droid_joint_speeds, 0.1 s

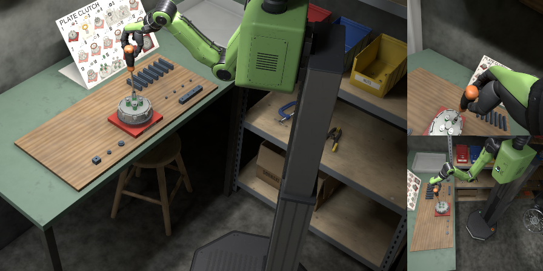R joints 17 12 121 -98 32, 530 -231 1167, 14 11 -98, 88 -48 7, 23, tips 15 27 124, 24 67 126, 6 62 124, -10 42 57. Torso joints 928. Base. Camera -8 1325 2317, 12 -72 -69, -98 -20 4

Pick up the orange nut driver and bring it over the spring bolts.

[0.04, 0.02, -0.05, -0.04, -0.02, 0.92, 0.000, 0.000, 0.000, 0.000, 0.000, 0.000, 0.000, 0.000, 0.000, 0.000, 0.000, 0.000, 0.000, 0.000, 0.000, 0.00]
